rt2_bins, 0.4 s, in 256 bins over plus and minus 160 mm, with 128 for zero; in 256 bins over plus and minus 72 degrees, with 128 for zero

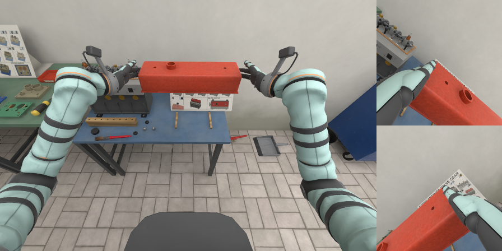R 529 -134 1158, 36 92 -15, 83 -39 -39, 26, tips 47 87 62, 22 121 81, 3 130 84. L 534 131 1156, 33 -93 -16, -85 -37 39, 25, tips 46 -87 63, 22 -121 81, 3 -129 85. Base. Head 0 47. Camera 114 0 1413, 63 0 -78, 1 -100 0

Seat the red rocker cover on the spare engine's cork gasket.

0 128 128 128 128 128 128 222 128 128 128 128 128 128 128 127 128 128 128 128 128 128 128 222 128 128 128 128 129 128 129 129 129 133 138 128 128 128
